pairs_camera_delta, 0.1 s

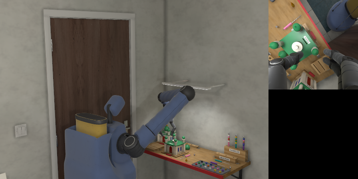R 294 397 3015, 1 99 16, -100 2 -7, 64, tips 0 -43 177, 15 42 178, -15 43 178. Base. Camera 1049, -1 -99 -16

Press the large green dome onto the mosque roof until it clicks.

position x=+25 y=-20 z=+3 rotation rx=-0.1 ry=-4.9 rz=-0.7 grip=+11 thumb thumb_x=+0 thumb_y=-6 thumb_z=+0 index index_x=+0 index_y=+6 index_z=+0 middle middle_x=+0 middle_y=+5 middle_z=+0 | base forward=+0 left=+0 turn_left=+0.0
